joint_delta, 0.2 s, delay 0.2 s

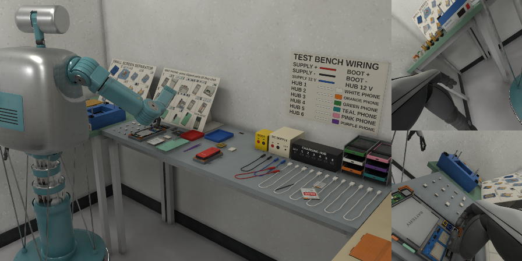R joints 38 41 -28 83 79 -78 -58, 492 -271 817, -5 -1 -100, 30 95 -2, 5, tips 17 32 107, 18 61 108, 6 44 74. L joints -66 -9 23 128 60 -29 -56, 80 305 720, 0 0 -100, -100 -1 0, 96, tips 15 12 123, 21 -106 124, 4 -106 125. Torso joints 297. Base. Camera -1157 -1361 1543, 83 42 -36, 45 -89 -1

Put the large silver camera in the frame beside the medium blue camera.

R501504502505503496503499t500501500i500500500m500500500 B500500500
